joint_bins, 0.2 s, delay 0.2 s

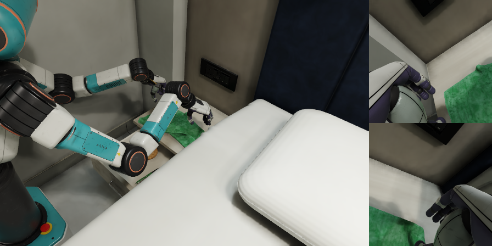R joints 56 14 -17 83 -3 -81 42, 741 -232 211, 0 0 -100, 89 -46 0, 43, tips 16 18 122, 21 77 123, 4 76 123, -13 76 120, -28 79 107. L joints 62 1 -38 79 -4 -82 47, 725 -1 220, 0 0 -100, -98 -17 0, 42, tips 15 -19 122, 21 -76 123, 4 -76 123, -13 -77 120, -28 -78 107. Torso joints 36. Camera 28 -778 1035, 55 48 -69, 69 -73 4

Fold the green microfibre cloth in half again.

125 130 127 120 132 141 123 106 128 128 128 128 128 128 128 128 128 128 128 128 128 128 128 135 124 121 101 129 147 136 97 128 127 128 128 130 128 128 129 128 128 128 128 128 128 128 128
